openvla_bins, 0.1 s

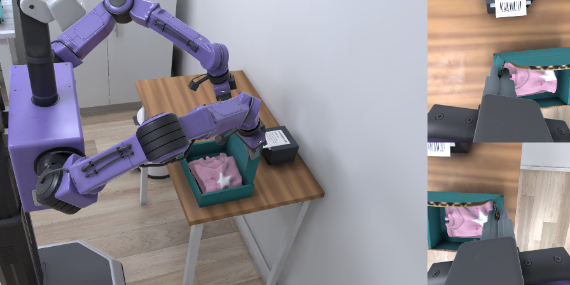R 119 33 1387, 17 59 79, 55 61 -57, 5. L 45 -118 1536, 22 69 69, 9 69 -72, 5. Base. Camera 1151, 13 -73 -67

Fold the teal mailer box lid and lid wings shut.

127 127 129 128 137 137 19 129 130 127 130 119 120 19 128 128 128
